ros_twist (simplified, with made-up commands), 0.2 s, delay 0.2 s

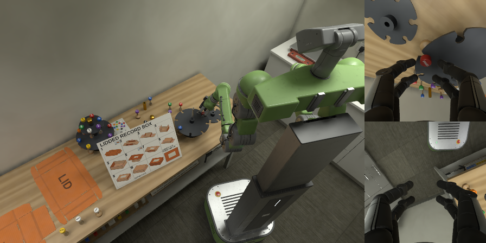R 373 -265 190, 0 0 -100, 0 100 0, 46, tips 18 -31 146, 18 31 147, -18 31 147, -18 -31 147. L 461 235 118, 24 33 -91, -82 58 0, 42, tips 18 31 146, 18 -27 147, -18 -23 146, -18 23 146. Base. Camera -495 647 1324, 59 -18 -79, -24 -97 4

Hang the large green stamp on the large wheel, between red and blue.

right_twist: {linear: {x: 0.000, y: 0.000, z: 0.000}, angular: {x: 0.00, y: 0.00, z: 0.00}}
right_gripper: {position: 0.046}
right_thumb: {thumb_x: 0.000, thumb_y: 0.000, thumb_z: 0.000}
right_index: {index_x: 0.000, index_y: 0.000, index_z: 0.000}
right_middle: {middle_x: 0.000, middle_y: 0.000, middle_z: 0.000}
right_ring: {ring_x: 0.000, ring_y: 0.000, ring_z: 0.000}
left_twist: {linear: {x: 0.103, y: -0.203, z: 0.037}, angular: {x: 0.00, y: 0.00, z: 0.00}}
left_gripper: {position: 0.042}
left_thumb: {thumb_x: 0.000, thumb_y: 0.000, thumb_z: 0.000}
left_index: {index_x: 0.000, index_y: 0.000, index_z: 0.000}
left_middle: {middle_x: 0.000, middle_y: 0.000, middle_z: 0.000}
left_ring: {ring_x: 0.000, ring_y: 0.000, ring_z: 0.000}
cmd_vel: {linear: {x: 0.000, y: 0.000}, angular: {z: 0.00}}
